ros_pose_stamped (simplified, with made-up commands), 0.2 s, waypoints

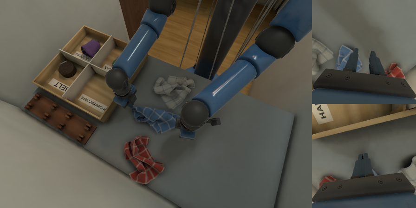R 500 -224 50, 0 0 -100, -100 0 0, 2. L 499 58 88, 0 1 -100, 94 33 0, 32. Base. Camera 665 47 731, -31 -22 -93, -49 87 -4
right_pose: {position: {x: 0.4998, y: -0.2237, z: 0.0504}, orientation: {x: -0.706, y: 0.708, z: 0.000, w: 0.003}}
right_gripper: {position: 0.0018}
left_pose: {position: {x: 0.4992, y: 0.0583, z: 0.0877}, orientation: {x: -0.578, y: -0.816, z: -0.002, w: 0.002}}
left_gripper: {position: 0.0320}
base: {forward: 0.0000, left: 0.0000, turn_left: 0.000}

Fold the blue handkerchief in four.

right_pose: {position: {x: 0.4998, y: -0.2236, z: 0.0504}, orientation: {x: -0.706, y: 0.708, z: 0.000, w: 0.003}}
right_gripper: {position: 0.0043}
left_pose: {position: {x: 0.5017, y: 0.0465, z: 0.0834}, orientation: {x: -0.630, y: -0.776, z: -0.002, w: 0.002}}
base: {forward: 0.0000, left: 0.0001, turn_left: 0.000}
